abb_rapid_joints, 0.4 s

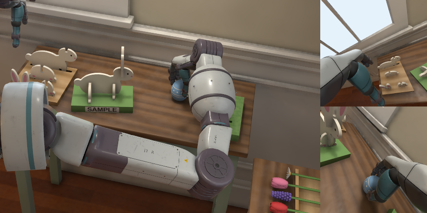R joints 1 68 52 103 88 -72 -20, 557 -686 59, 1 0 -100, 96 26 1, 54, tips 21 21 153, 34 95 155, 8 96 155. L joints 146 20 -81 118 77 -98 93, 595 -129 284, 0 0 -100, -100 7 0, 119, tips 22 14 152, 30 -130 154, 6 -130 154. Torso joints 278. Base. Camera -880 -335 1170, 76 -15 -64, -14 -99 7
T_ROB_R: MoveAbsJ [1.2,68.0,51.7,102.8,87.5,-72.0,-20.3], vmax, fine, tool0;
T_ROB_R: g_MoveTo 54.0;
T_ROB_R: Set_thumb [20.9,20.8,153.2];
T_ROB_R: Set_index [34.4,94.7,154.6];
T_ROB_R: Set_middle [8.3,95.8,154.6];
T_ROB_L: MoveAbsJ [145.7,19.5,-80.7,118.1,76.6,-98.0,92.7], vmax, fine, tool0;
T_ROB_L: g_MoveTo 119.0;
T_ROB_L: Set_thumb [21.5,13.5,151.9];
T_ROB_L: Set_index [29.9,-129.7,153.6];
T_ROB_L: Set_middle [5.8,-130.2,154.5];
Set_torso [277.6];
Set_base [0.0,0.0,0.0];

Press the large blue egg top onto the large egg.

T_ROB_R: MoveAbsJ [1.1,67.7,51.0,102.6,87.3,-71.3,-20.6], vmax, fine, tool0;
T_ROB_R: g_MoveTo 40.4;
T_ROB_R: Set_thumb [21.0,21.8,153.2];
T_ROB_R: Set_index [34.3,94.3,154.6];
T_ROB_R: Set_middle [8.3,95.3,154.6];
T_ROB_L: MoveAbsJ [145.7,19.5,-80.7,118.0,76.6,-98.0,92.6], vmax, fine, tool0;
Set_base [-0.1,0.0,0.0];
